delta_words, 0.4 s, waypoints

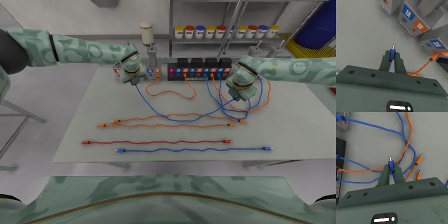R 335 427 350, 36 91 18, 46 -1 -89, 14. L -182 429 455, -21 92 35, 87 1 50, 14. Base. Head 0 58. Camera 521, 0 85 53, 100 0 0

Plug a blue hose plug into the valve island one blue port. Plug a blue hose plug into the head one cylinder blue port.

R left 84 up 9 away 88 ccw 29 tipleft 1 close 14 L left 18 up 10 away 28 cw 13 close 14 B500500500
